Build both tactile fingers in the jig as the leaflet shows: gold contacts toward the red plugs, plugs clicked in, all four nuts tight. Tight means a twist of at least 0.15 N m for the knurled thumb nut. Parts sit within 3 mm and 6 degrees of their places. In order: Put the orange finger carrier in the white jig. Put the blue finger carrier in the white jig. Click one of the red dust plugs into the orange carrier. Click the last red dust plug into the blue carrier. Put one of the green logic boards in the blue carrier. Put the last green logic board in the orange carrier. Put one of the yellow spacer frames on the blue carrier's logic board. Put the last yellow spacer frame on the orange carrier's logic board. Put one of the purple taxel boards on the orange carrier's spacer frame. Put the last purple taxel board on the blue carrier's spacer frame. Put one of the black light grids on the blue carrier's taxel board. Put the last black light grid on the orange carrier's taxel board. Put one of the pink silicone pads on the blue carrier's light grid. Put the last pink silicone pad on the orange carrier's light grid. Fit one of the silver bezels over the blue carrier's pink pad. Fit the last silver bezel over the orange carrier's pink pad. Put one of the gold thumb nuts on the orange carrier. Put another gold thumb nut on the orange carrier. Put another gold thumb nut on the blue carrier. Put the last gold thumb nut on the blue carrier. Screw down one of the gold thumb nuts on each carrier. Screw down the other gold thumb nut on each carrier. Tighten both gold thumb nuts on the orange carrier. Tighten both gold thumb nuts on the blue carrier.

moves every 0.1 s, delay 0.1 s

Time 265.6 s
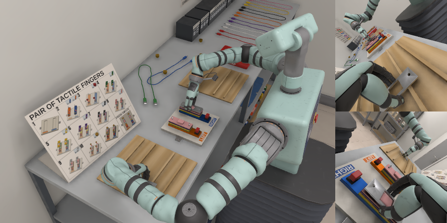C542 R529734516500600497451497413029t513519604i518560605m504561605e599700577 L478743419512599498453504412031t512484605i518440606m503440606e517693358

R501500501 Lt501484496i500508498m500504498
R501499500
R501499499 Li500510498m500507499
R502500500 L501497500
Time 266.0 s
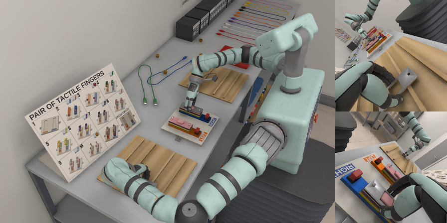C542 R528734516500600497451497413029t513519604i518560605m504561605e599701577 L478743419512599498453504412030t513481604i518439605m503439605e517693358

L501495500
R502499500 L502491500
L502487500
R501499500 L502481500
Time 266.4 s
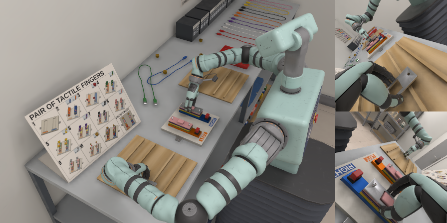C542 R529735516500600497451497413029t513519604i518560605m504561605e599701577 L478740419512599498453504412029t513482604i518440605m503440606e517691357

L502479501
L501486500
L501494500
hold
